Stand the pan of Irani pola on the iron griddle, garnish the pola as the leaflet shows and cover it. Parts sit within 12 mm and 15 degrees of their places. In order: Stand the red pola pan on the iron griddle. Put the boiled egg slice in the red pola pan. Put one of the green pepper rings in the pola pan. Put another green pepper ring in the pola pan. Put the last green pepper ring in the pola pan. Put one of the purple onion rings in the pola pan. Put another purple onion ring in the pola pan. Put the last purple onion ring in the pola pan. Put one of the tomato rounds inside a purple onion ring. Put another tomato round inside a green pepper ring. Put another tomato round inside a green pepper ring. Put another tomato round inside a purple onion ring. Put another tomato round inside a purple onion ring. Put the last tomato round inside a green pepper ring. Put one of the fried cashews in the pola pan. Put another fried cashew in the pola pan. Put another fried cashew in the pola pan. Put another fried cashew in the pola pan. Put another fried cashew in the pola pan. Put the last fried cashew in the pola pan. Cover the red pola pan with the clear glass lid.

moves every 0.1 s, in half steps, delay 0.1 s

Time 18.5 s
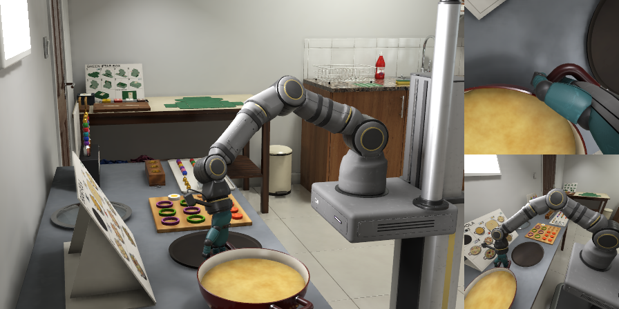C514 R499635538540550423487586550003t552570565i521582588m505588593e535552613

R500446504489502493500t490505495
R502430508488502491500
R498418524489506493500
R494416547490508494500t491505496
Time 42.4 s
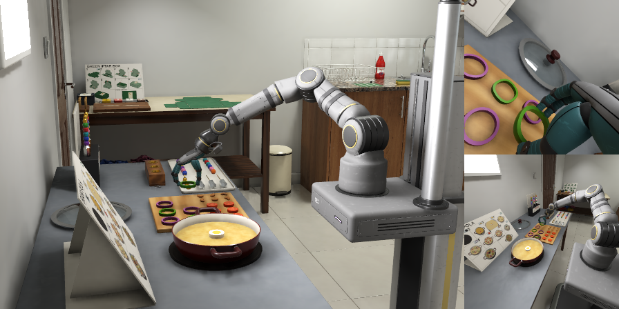C514 R465630675500600500401500490048t513508604i518568605m503568605e562552677

R513488377500464500500
R514498375499464498500
R515500372499464498500
R515500372499464498500
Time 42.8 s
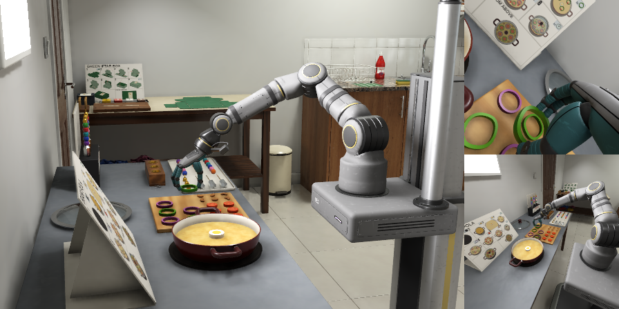C514 R467629656500600501404500470048t513508604i518568605m503568605e562549675

R513500373500466500500
R514500375500466500500
R514500375498464501500e470508483
R514504375497464499500e465514483
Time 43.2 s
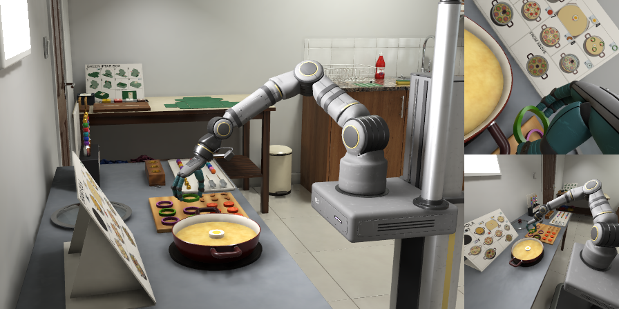C514 R470629629500600501415500448048t513508604i518568605m503568605e556547670

R513512377499464498500e460520479
R511532390500466500500e453532478
R511554411500468500500e453544483
R506566446498476501500
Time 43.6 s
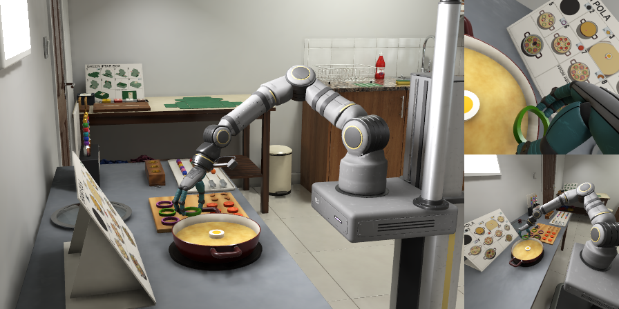C514 R472634609500600501428501430048t513508604i518568605m503568605e548553666

R502562476
R500542496500496500500
hold
hold
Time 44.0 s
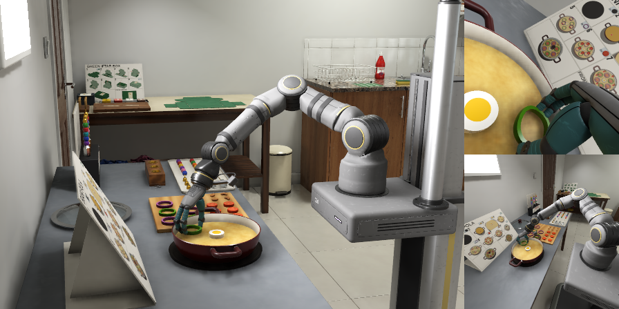C514 R472643606500600500432500426048t513508604i518568605m503568605e545558665

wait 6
R501500502t500506500i500497500m501497500
R501502502t501500500i500499500m500499500
Rt500499500i500501500m500501500
R500502500t500499500i500502500m500502500
Rt500499500i500503500m500503500
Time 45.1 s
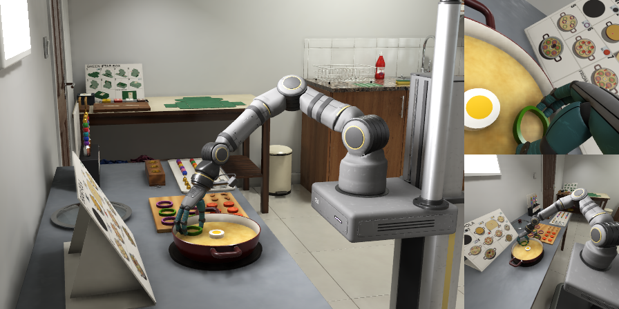C514 R472643606500600500432500426051t513506604i518569605m503569606e545558665

R500494500t500498500i500503500m500503500
R499466503500506500500t500494500i500507500m500507500
R498436508500512500500t500496500
R485426538500524500500
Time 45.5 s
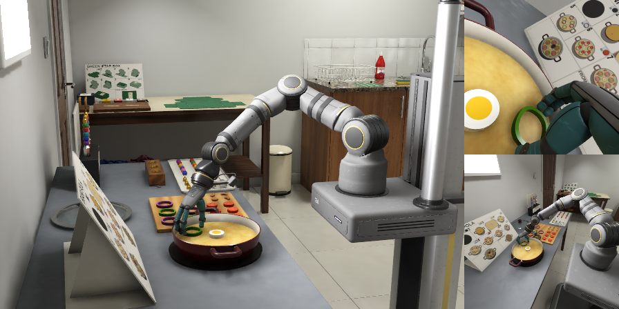C514 R472640607500600500431500428060t513502605i518575605m503574606e546554665

R472438571500534500500
R460460599500542500500
R454480609500544500500
R452492615500544500500e509498508
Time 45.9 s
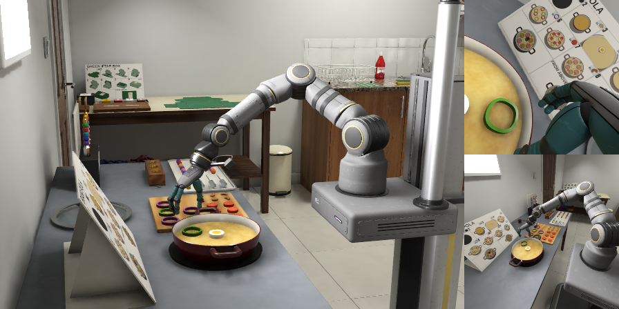C514 R467629620500600500417500444063t513501605i518577605m503577606e551548666

R452498617500546500500
R453500619500546500500
R452502615500544500500
R451512613500544500500
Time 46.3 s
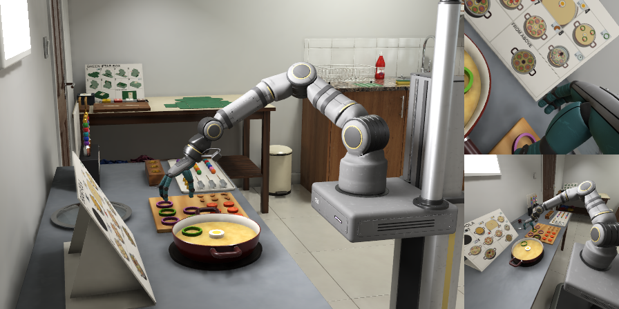C514 R458629641500600500405500470063t513501605i518577605m503577606e551549667

R454526609501544502500
R459552594501544502500
R469574575501542502500
R481580548501536502500
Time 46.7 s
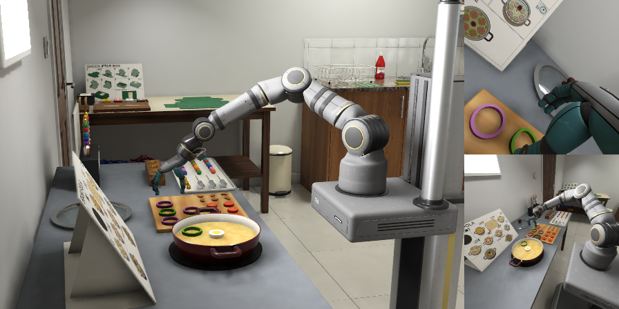C514 R451633658500600499400500494063t513501605i518577605m503577606e548553666

R489570525503528501500e464524470
R495544507503518501500
hold
hold
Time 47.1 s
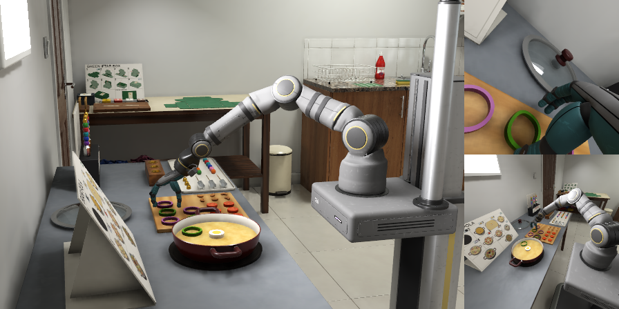C514 R449647665500600500401500514063t513501605i518577605m503577606e541557660

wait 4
R502500499
hold
hold
hold
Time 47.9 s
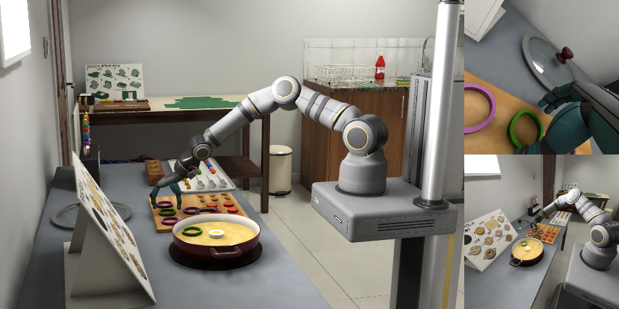C514 R449647664500600500401500514063t513501605i518577605m503577606e541557660

R500516500t500505500i500495500m500495500
R500528500499498498500
R500526500t500505500i500495500
Rt499505500i500495500m500495500
Rt499505500i500495500m500495500
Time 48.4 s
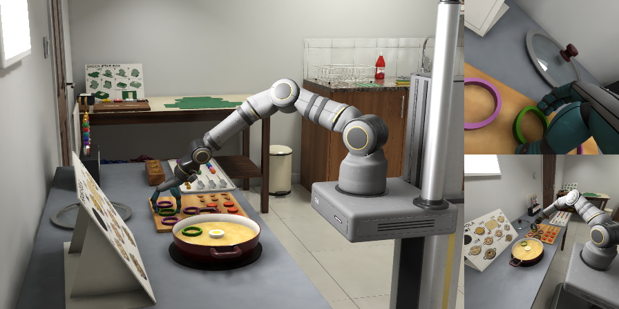C514 R449651664501600500401501513054t513506605i518572605m503572606e540560660

Ri500495500m500495500
Rt500501500i500499500m500499500
Rt501506500i499497500m500499499
Rt501511499i499495499m500498499
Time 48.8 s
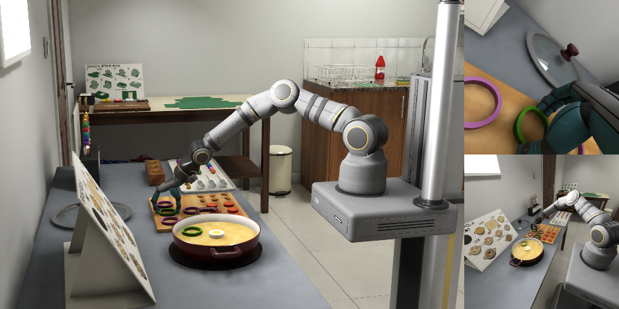C514 R449651664500600500401500513050t512507605i518570605m503570606e540560660

R502494499500502500500t501512499i500494499m500497499
R502466499500504500500t501512499i500492499m500495499
R503432494500506500500
R512404477500510500500
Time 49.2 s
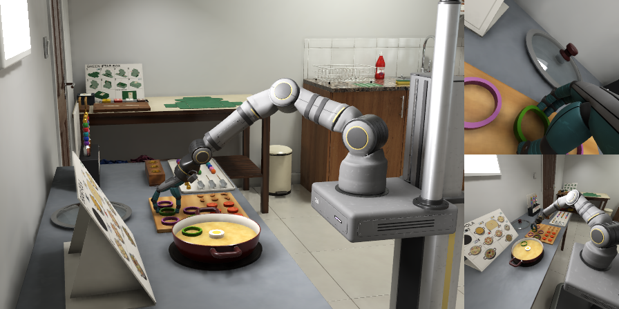C514 R449649664501600500401501514048t513509604i518569605m503570605e540558660

R526398457500512500500
R543418430500514500500
R556446408500516500500
R564474394499516498500
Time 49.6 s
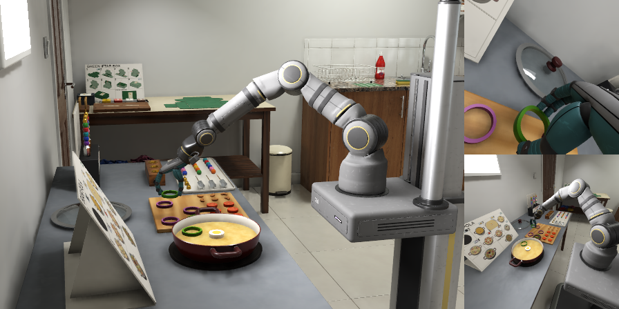C514 R454631655500600500402500522048t513509604i518569605m503569605e547539648

R568490390499516498500e528440392
R570498389499516498500e530454395
R570500389502516499500e534462402
R570500389502516499500
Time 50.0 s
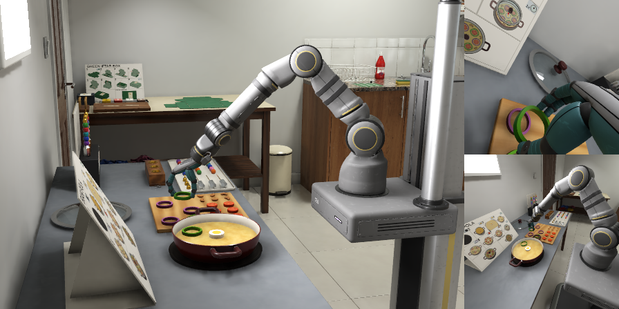C514 R467629636500600499405500532048t513509604i518569605m503569605e552529628

R568500390500514500500
R568500390499514498500
R568500390499516498500
R568500390501516497500
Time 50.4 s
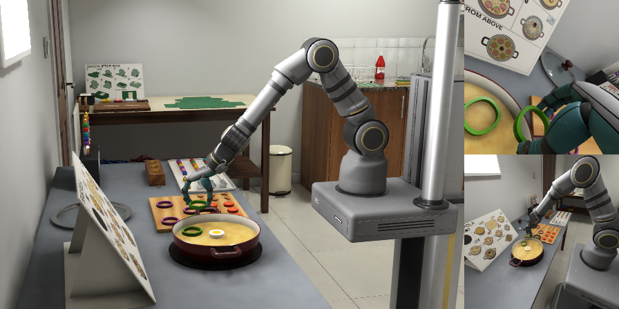C514 R479629615500600499409500540048t513509604i518569605m503569605e559525618

R568502390502516499500
R569502391500514500500
R567500395500514500500
R555500411499512498500
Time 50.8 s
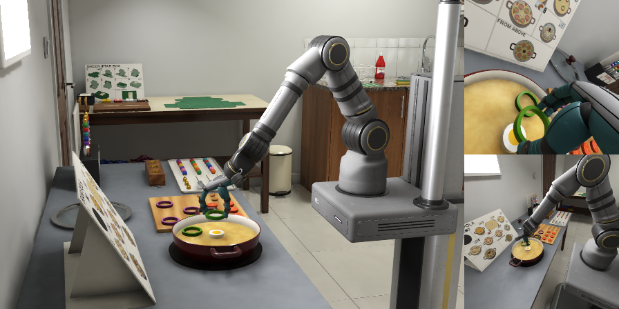C514 R490629598500600500412500548048t513509604i518569605m503569605e562525612

R542500432499510498500
R524500461
Rt499511499i500492500m501496500
hold
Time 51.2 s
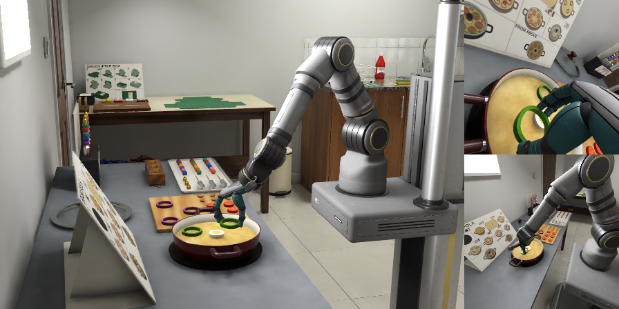C514 R498629584500600500416500554048t513509604i518569605m503569605e563525608

hold
hold
hold
Rt502511499
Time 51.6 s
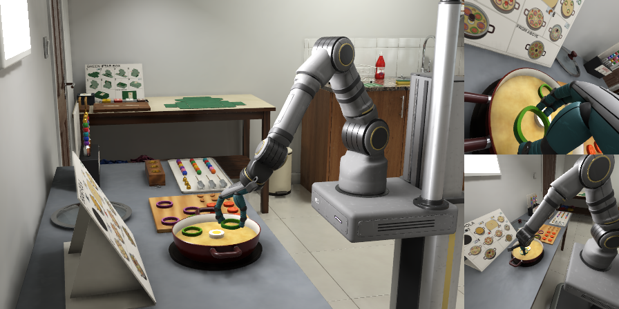C514 R499629584500600499416500554048t512509604i518569605m504570605e563525608

R498500504
hold
hold
hold
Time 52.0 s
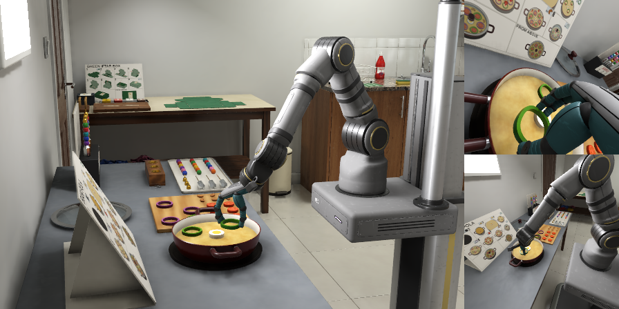C514 R499629584500600499416500554048t513509604i518569605m504570605e563525608

B500499500
B497491500
B492477500
R499498507500500500500 B487463499
B485454499
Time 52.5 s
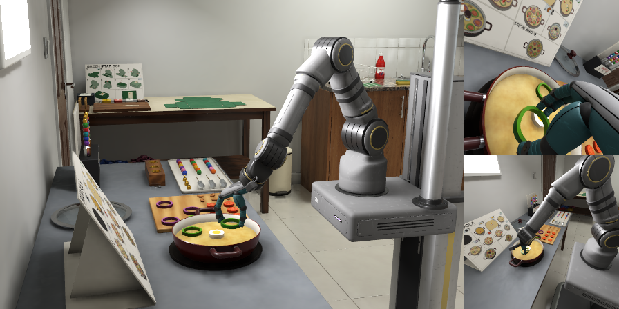C514 R499629590500600500416500554048t513509604i518569605m504570605e564525617

R499498503 B484452499
B486458500
B490470500
B495486500
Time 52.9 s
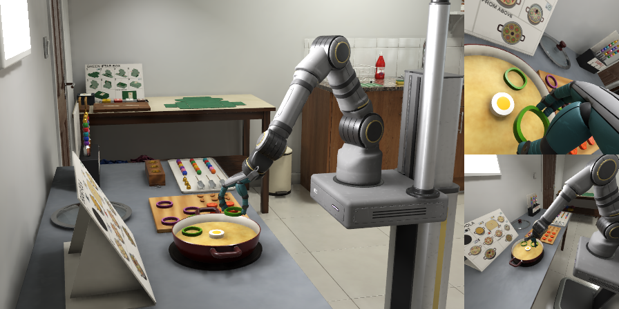C514 R501629611500600499416500554048t513509604i518569605m504570605e566525635

hold
hold
hold
hold
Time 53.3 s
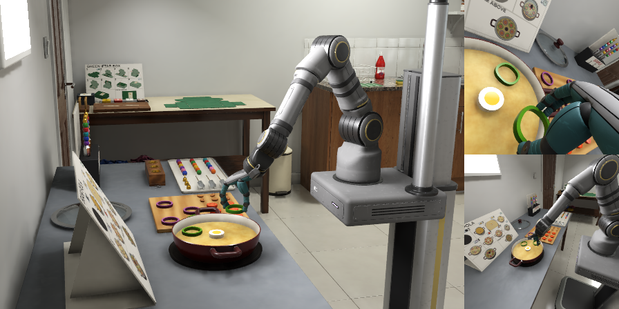C514 R502629612500600500416500554048t513509604i518569605m504570605e566525636

hold
hold
R498530501
R499560503t502512499m499496499
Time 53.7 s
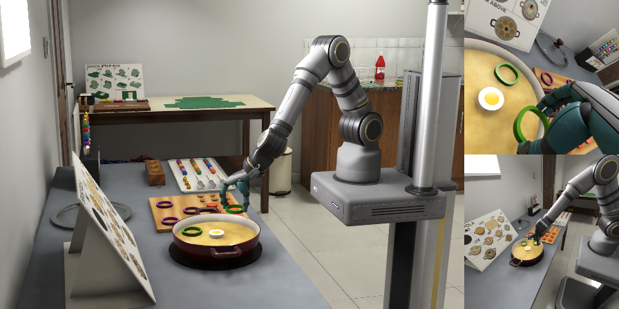C514 R502629612500600500416500554048t513509604i518569605m504570605e566526635

R501576502
R500564500
R500540500
hold
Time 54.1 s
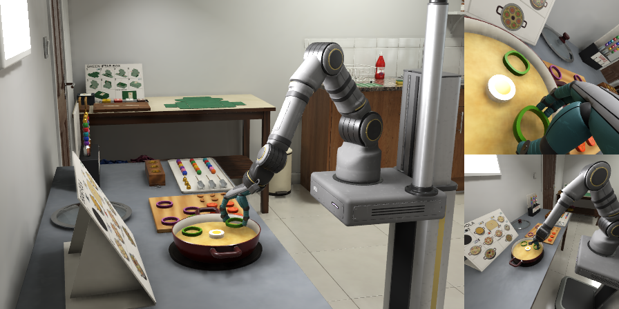C514 R502641612500600500416500554048t514509604i518569605m503569605e560531630

hold
R499500503
hold
Rt500509500i499494500m501497500
R499500503t500503500i500498500m500499500
R499502503t500499500i500501500m500501500
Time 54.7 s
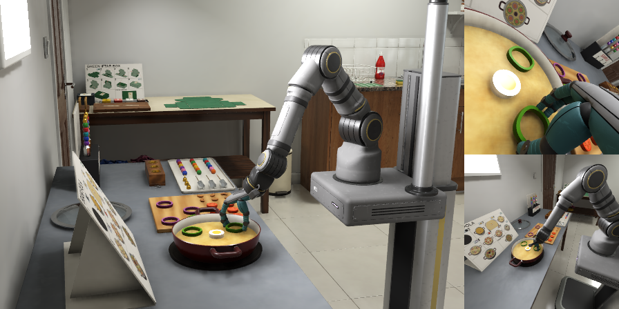C514 R502643612500600500416500554048t514508605i518569606m503569605e560532630

Rt500499500i500501500m500501500
Rt500498500i500502500m500502500
R498500501t500498500i500502500m500503500
R498494501t500495500i500506500m500506500
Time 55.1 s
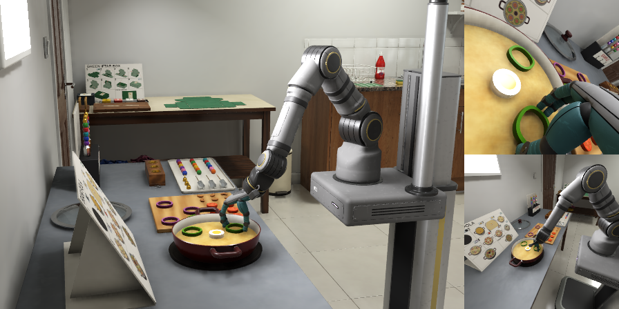C514 R502643612500600500416500554052t513506605i518571606m503571605e560532630

R499468503500498500500i500506500
R495440507500492500500
R477428529500482500500t499498500
R455436555500474500500
